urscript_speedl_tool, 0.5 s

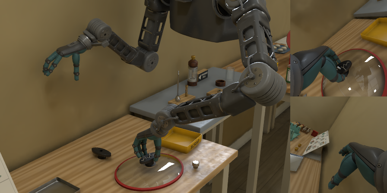R -309 477 1431, -30 94 -16, -81 -34 -48, 96, tips 15 -12 123, 21 106 124, 4 106 125, -13 107 122. L 14 753 1315, 0 100 0, 71 0 -71, 42, tips 15 -18 124, 21 -74 125, 4 -76 125, -13 -76 122. Base. Camera 1622, 0 37 93, 100 0 0

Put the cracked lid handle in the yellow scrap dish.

speedl(in_tool([0.000, 0.000, 0.000, 0.00, 0.00, 0.00]), a=5) # right
rq_move(0) # right
set_thumb([0.000, 0.000, 0.000]) # right
set_index([0.000, 0.000, 0.000]) # right
set_middle([0.000, 0.000, 0.000]) # right
set_ring([0.000, 0.000, 0.000]) # right
speedl(in_tool([0.000, 0.000, 0.010, 0.00, 0.00, 0.00]), a=5) # left
rq_move(197) # left
set_thumb([0.001, -0.013, -0.002]) # left
set_index([0.000, 0.006, -0.001]) # left
set_middle([0.001, 0.006, 0.000]) # left
set_ring([0.000, 0.011, 0.000]) # left
set_base([0.000, 0.000, 0.000])
